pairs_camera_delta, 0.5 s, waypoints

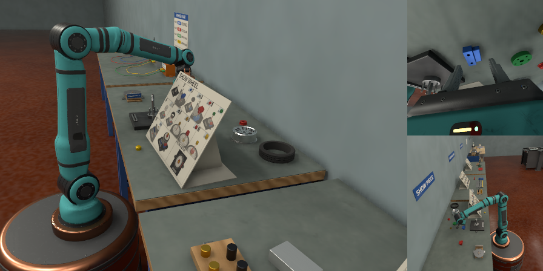R -86 -151 1538, 5 100 -2, 98 -5 20, 61. Base. Camera 535, 4 -92 -40

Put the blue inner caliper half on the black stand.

position x=-5 y=+32 z=+16 rotation rx=-0.1 ry=+0.4 rz=+0.3
